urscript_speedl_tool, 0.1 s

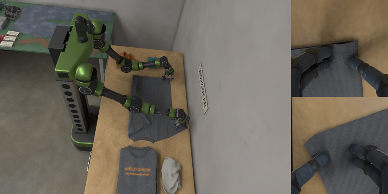R 466 1614 837, 0 100 0, -96 0 -27, 37, tips 0 -27 145, 12 27 147, -12 27 147. L 380 1614 1340, 0 100 0, 96 0 -26, 28, tips 0 23 145, 12 -22 146, -12 -22 146. Base. Camera 2432, 8 82 57, 99 -10 0

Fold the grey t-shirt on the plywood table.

speedl(in_tool([0.000, 0.013, -0.005, 0.00, 0.00, 0.00]), a=5) # right
rq_move(198) # right
set_thumb([0.000, 0.018, 0.000]) # right
set_index([0.000, -0.017, 0.000]) # right
set_middle([0.000, -0.017, 0.000]) # right
speedl(in_tool([-0.002, -0.014, 0.001, 0.00, 0.00, 0.00]), a=5) # left
rq_move(213) # left
set_thumb([0.000, -0.014, 0.000]) # left
set_index([0.000, 0.013, -0.001]) # left
set_middle([0.000, 0.014, 0.000]) # left
set_base([0.000, 0.000, 0.00])
